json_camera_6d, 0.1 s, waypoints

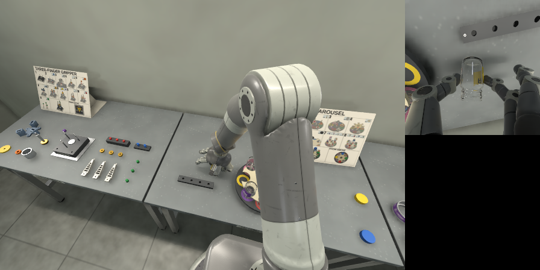R 74 158 914, -2 49 87, -89 -41 22, 45, tips 0 -36 175, 30 97 175, 0 32 177, -30 108 170. Base. Camera 854, 0 -66 -75
{"arm": {"position": [0.074, 0.158, 0.914], "rotation": [-0.462, 0.767, -0.445, -0.887, -0.409, 0.217], "gripper": 0.045, "thumb": [0.000, -0.036, 0.175], "index": [0.030, 0.097, 0.175], "middle": [0.000, 0.032, 0.177], "ring": [-0.030, 0.108, 0.170]}, "base": [0.000, 0.000, 0.000]}

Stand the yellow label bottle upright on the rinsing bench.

{"arm": {"position": [0.074, 0.159, 0.914], "rotation": [-0.450, 0.848, -0.281, -0.888, -0.393, 0.237], "gripper": 0.030, "thumb": [0.000, -0.022, 0.172], "index": [0.030, 0.095, 0.176], "middle": [0.000, 0.009, 0.171], "ring": [-0.030, 0.108, 0.170]}, "base": [0.000, 0.000, 0.001]}
